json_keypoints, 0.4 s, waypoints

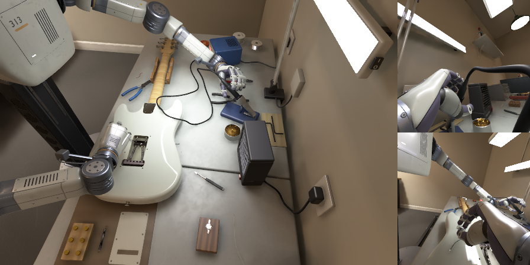R 382 -130 109, -49 49 -72, 11 86 50, 9, tips 15 33 124, 24 57 126, 6 57 125, -10 43 55, -22 42 51. L 717 170 135, 31 -90 -31, -51 12 -85, 46, tips 15 -16 125, 21 -77 125, 4 -77 125, -12 -78 121, -28 -79 109. Base. Camera 806 -482 716, -19 58 -79, 95 31 0
{"right": {"points": [441.1, -188.4, 195.8, 380.8, -142.0, 101.9, 384.1, -117.5, 116.3], "thumb": [15.3, 33.5, 123.9], "index": [24.4, 57.1, 125.5], "middle": [5.8, 57.0, 125.2], "ring": [-10.0, 42.9, 55.5], "little": [-22.0, 42.1, 50.5]}, "left": {"points": [679.3, 277.4, 172.8, 700.0, 173.7, 107.1, 733.7, 165.8, 163.2], "thumb": [14.8, -16.4, 124.6], "index": [21.1, -77.2, 125.5], "middle": [4.3, -77.5, 125.1], "ring": [-12.3, -77.7, 121.4], "little": [-28.0, -79.3, 109.4]}, "base": [0.0, 0.0, 0.000]}

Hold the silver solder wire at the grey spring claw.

{"right": {"points": [441.2, -189.0, 195.3, 381.5, -138.5, 103.8, 383.9, -121.4, 113.8], "thumb": [15.9, 44.6, 120.7], "index": [23.3, 52.0, 123.7], "middle": [6.2, 51.2, 123.2], "ring": [-10.2, 42.7, 55.6], "little": [-21.4, 41.7, 50.9]}, "left": {"points": [668.3, 309.0, 183.0, 689.4, 205.0, 117.8, 722.7, 197.3, 174.6], "thumb": [15.1, -16.5, 124.8], "index": [21.7, -77.0, 125.6], "middle": [4.9, -77.2, 125.4], "ring": [-12.3, -77.6, 121.5], "little": [-27.9, -79.4, 109.4]}, "base": [0.0, -0.1, 0.000]}
